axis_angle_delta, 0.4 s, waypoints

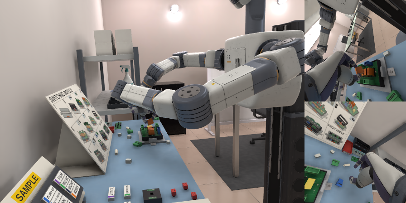R 515 -297 99, 0 0 -100, 97 -26 0, 18, tips 15 24 124, 15 70 125, 6 43 74, -10 40 66, -22 39 60. L 471 -109 99, -3 -52 -85, 89 37 -26, 11, tips 16 -28 124, 16 -63 126, 7 -45 63, -10 -43 57, -22 -41 51. Base. Camera 560 860 351, -11 -98 -18, -99 12 -6

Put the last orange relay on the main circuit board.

right position: 0.0 0.0 0.0; rotation: 0.37 0.93 0.04 0.1; gripper: 1.7; thumb: 0.0 0.0 0.0; index: 0.0 0.0 0.0; middle: 0.0 0.0 0.0; ring: 0.0 0.0 -0.1; little: 0.0 0.0 0.0
left position: -0.5 -3.8 -0.5; rotation: -0.58 -0.58 -0.57 27.9; gripper: 0.0; thumb: 0.0 -0.7 -0.2; index: 0.1 0.8 -0.2; middle: 0.0 0.0 0.0; ring: 0.0 -0.1 -0.1; little: 0.1 0.0 0.0
base: 0.0 0.0 0.0
